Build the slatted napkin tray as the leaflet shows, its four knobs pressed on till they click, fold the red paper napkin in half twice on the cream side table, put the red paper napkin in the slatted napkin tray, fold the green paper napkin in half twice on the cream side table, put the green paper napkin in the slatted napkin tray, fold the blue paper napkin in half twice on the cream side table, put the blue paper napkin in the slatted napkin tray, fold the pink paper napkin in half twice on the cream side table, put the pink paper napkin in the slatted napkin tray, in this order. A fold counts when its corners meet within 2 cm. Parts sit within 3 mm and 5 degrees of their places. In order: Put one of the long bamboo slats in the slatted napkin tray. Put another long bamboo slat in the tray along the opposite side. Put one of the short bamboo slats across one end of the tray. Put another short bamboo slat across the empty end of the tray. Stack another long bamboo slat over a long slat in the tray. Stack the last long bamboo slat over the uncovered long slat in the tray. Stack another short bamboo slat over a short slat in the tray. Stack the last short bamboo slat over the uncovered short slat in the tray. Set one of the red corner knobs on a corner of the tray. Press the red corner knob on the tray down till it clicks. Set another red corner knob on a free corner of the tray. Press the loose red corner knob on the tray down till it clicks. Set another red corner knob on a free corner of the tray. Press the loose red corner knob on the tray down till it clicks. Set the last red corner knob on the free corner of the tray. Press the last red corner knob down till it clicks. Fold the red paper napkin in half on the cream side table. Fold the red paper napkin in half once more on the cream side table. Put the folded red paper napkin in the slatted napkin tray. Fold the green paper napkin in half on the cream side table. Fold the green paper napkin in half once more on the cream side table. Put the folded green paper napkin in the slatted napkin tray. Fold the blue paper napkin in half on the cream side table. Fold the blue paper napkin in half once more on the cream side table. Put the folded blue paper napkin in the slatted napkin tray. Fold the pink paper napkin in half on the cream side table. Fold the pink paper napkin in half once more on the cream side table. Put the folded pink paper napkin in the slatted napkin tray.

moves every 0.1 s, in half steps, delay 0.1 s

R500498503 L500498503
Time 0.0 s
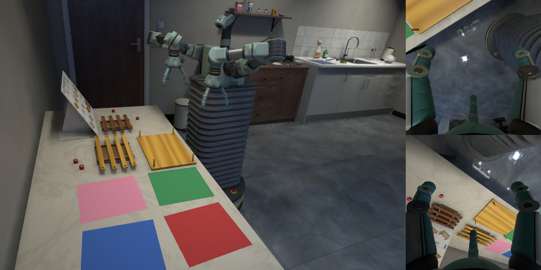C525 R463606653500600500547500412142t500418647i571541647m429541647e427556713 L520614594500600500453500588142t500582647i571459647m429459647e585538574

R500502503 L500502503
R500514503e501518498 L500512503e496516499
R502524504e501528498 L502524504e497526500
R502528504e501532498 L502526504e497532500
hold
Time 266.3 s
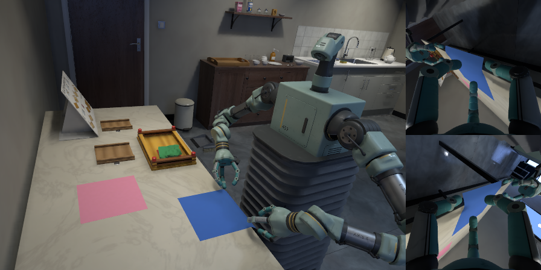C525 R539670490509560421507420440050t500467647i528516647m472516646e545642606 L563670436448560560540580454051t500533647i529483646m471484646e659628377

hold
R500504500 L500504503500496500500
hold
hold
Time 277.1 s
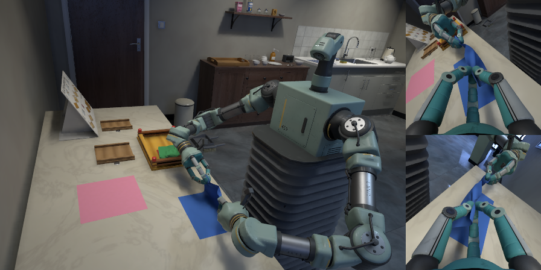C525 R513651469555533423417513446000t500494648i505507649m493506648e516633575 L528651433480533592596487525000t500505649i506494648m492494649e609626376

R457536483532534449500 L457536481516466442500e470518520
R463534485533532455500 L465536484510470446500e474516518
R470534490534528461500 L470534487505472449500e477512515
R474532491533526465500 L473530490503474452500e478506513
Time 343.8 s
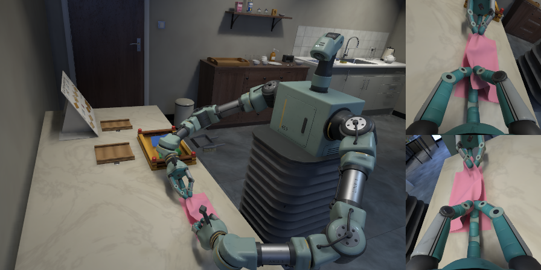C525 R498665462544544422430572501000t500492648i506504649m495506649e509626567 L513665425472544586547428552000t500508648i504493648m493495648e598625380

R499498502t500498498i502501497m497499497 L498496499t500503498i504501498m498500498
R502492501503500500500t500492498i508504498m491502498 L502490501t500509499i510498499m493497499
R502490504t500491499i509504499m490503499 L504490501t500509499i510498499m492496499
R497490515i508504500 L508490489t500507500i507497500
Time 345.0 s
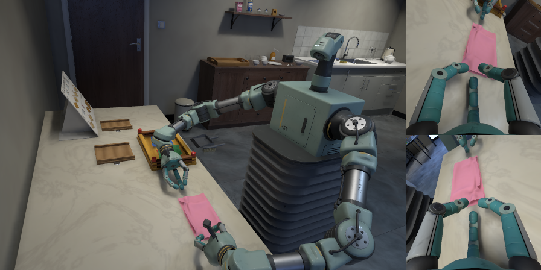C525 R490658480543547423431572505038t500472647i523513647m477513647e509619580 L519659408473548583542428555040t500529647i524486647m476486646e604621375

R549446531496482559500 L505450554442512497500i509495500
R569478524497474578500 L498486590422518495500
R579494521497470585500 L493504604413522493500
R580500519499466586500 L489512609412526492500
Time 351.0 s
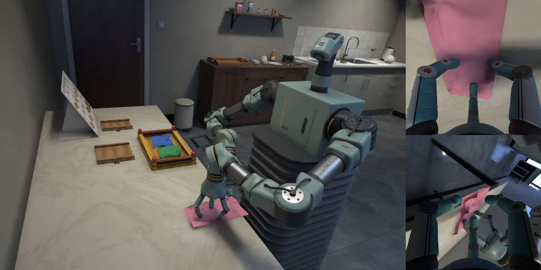C525 R545669476509560421506420440050t500467647i528517647m472516647e530641591 L521670447499600500580501441060t500538646i533481646m467481647e569613395

hold
L503500500i501500500m500499500
hold
R503498500
hold
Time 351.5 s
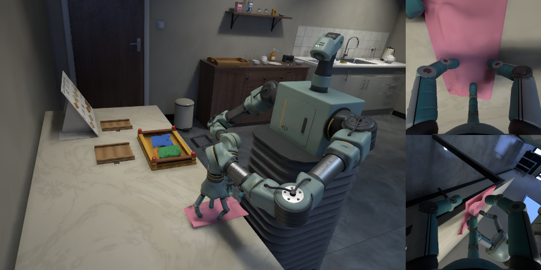C525 R545670475505560420504420440050t500467647i528517647m472517647e533644591 L521670447499600500580500441060t500538646i533481646m467481646e569613395

hold
R505498486 Li500500501
R507498473
R511498461
R515498459t500505500i497498500m504497500 Lm499500500
R515498466i496497500m505497500
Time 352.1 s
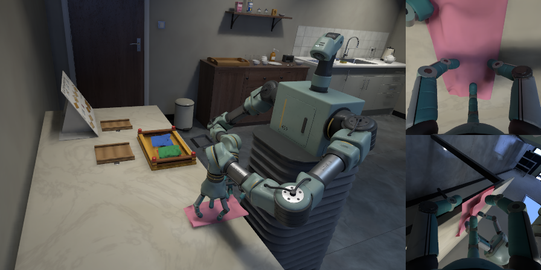C525 R546670470505560420504420440048t500468647i528516647m472516647e533647586 L521670447500600500580500440060t500538646i533481647m467480647e569613395

R512498477t500505500i496497500m505497500
R508498489t500505500i496497500m505497500
R508496493t500505500i496498500m505497500
R508496493t500505500i496498500m505497500 Lm500501500
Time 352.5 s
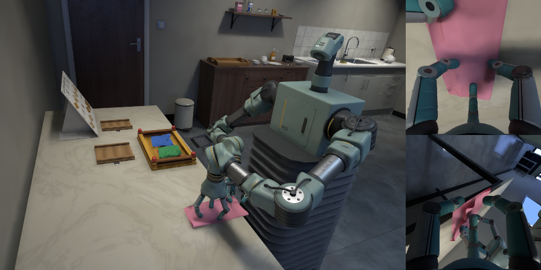C525 R547670467505560420504420440035t500475647i523513647m479512647e533649582 L521670447500600500580501440060t500538646i533481647m467480646e569613395

R508496493t500505500i496498500m505497500
R506496492t500505500i496498500m505497500
Rt500505500i496498500m505497500
R504496498t500505500i496498500m505497500 Li501500500
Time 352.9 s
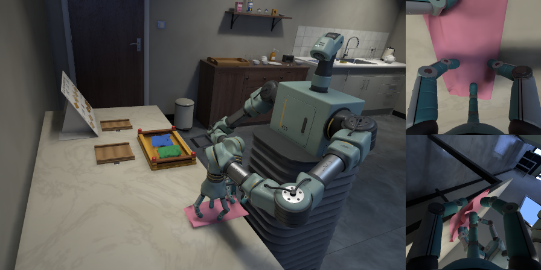C525 R548670466505560420504420440023t500481647i519511647m484509647e533650580 L521670447500600500580501440060t500538646i533481647m467481646e569613395

R503496502t500505500i496497500m505497500
R502496504t500505500i496497500m505497500
R499496504t500505500i495497500m505497500
R499496504t500505500i495498500m506497499
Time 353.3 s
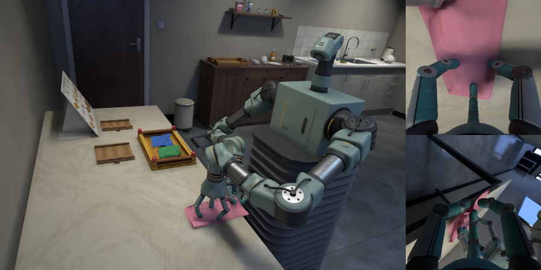C525 R548670466505560420504420440012t500487647i515508647m489506647e533650581 L521670447500600500580501440060t500538646i533481647m467481646e569613395

R499496504t500505500i495498500m506497499 Lm500500501
Rt500505500i495497500m505497500
R499498504t500506500i495497500m505497500
Rt500507499i495497500m506496499
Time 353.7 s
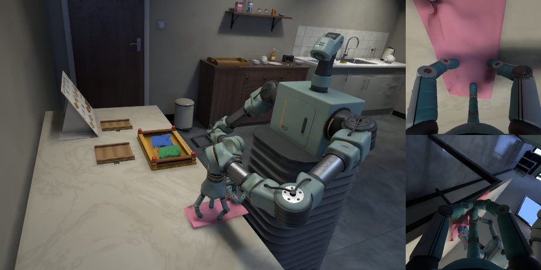C525 R548670467505560420504420440002t500491648i509505647m494505648e533649582 L521670447499600500580501441060t500538646i533481647m467481647e569613395

Ri495497499m506495498
Rt500503498i494496499m503497498
Ri493495498
Rt500506497i496497498m505496497
Rt500510496i493495495m510493495 Lm499500500
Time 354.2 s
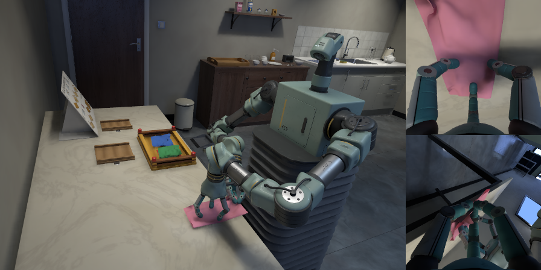C525 R548670467505560420504420440001t500490649i506504649m494505649e533649582 L521670447499600500580501440060t500538646i533481647m467481647e569613395

Rt500512495i491494493m512492493
hold
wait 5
R497486498506500489500
R492474494509500477500
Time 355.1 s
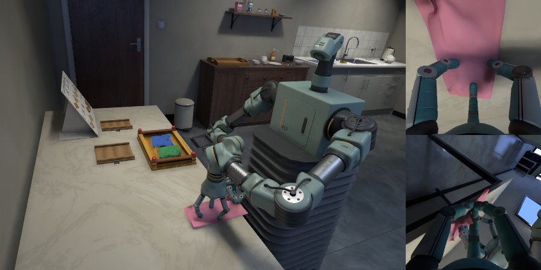C525 R548670467505560420504420440000t500492649i506505648m494505649e532649582 L521670447499600500580501440060t500538646i533481647m467481647e569613395

R484460491513500462500
R478452489516500452500e431442472
R472446487517500443500e429434472 Lm499500500
R466442485516502437500
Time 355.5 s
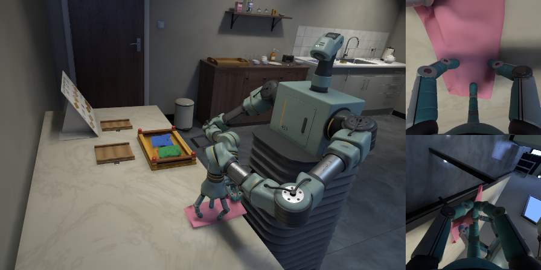C525 R545664466518563425487425435000t500492649i506505648m494505649e522640578 L521670447499600500580501440060t500538646i533481647m467481647e569613395

R463446483515504436500
R461452481514506438500
R464460481512506447500
R467468483510506453500 L503496500
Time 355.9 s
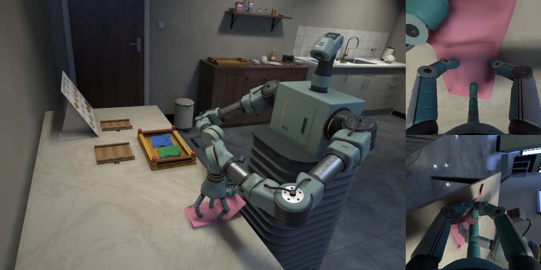C525 R539656464538560429462441429000t500492649i505505647m494505649e514631574 L521670447499600500580501440060t500538646i533481646m467481647e569613395

R472474487508506459500 L496482492
R472480487507506463500 L491466478t500496500i497502500m503502500
R471482486509508462500 L494456444t500497499i496502499m504502499e512472474
R463482483509510457500 L503456408500498500500t500494499i492504498m508504498e537472450
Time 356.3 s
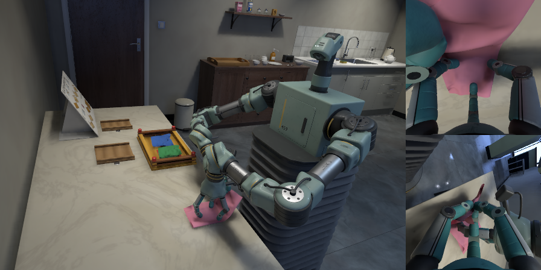C525 R534652461550552431445457428000t500492649i505505647m494505649e512629571 L520666444500600500580500440055t500535646i531482646m469482646e569610394

R454484478512516450500 L516464377t500498500i498501500m502501500e558478436
R446486472517520440500 L520468368500498500500i498501500m502501500e565484436
R435492470523526432500 L522474387t500502501i502499501m498499501
R428500466529530427500 L516482415t500498500i496502500m504502500
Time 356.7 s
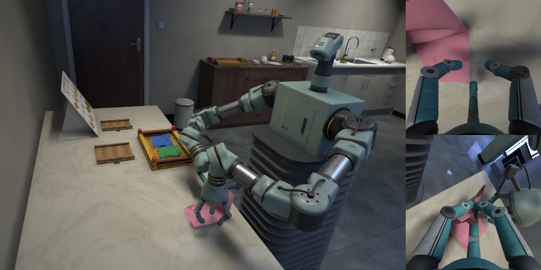C525 R526649458557542430431479431000t500492649i505505647m494505649e510628567 L522661426500600500581500441049t500533646i528484646m472484646e579607383

R425512467535534426500i492493495 L511490451t500501500i501500500m499499500
R425522467540536430500 Lt500499500i501500500m499500500
R430532470545536436500e494498448 L504496495
R437536471548534441500e500508443
